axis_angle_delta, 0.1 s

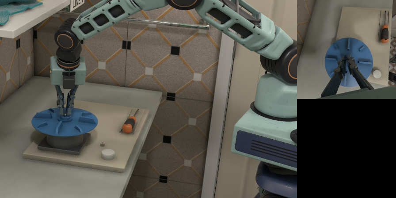R 624 162 137, 26 -27 -93, -74 -67 -1, 8. Base. Camera -207 1276 752, 41 -83 -38, -88 -47 7

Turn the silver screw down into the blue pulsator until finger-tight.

position: 0.0 0.0 -0.1; rotation: -0.10 -0.07 -0.99 2.6; gripper: 1.8
base: 0.0 0.0 0.0
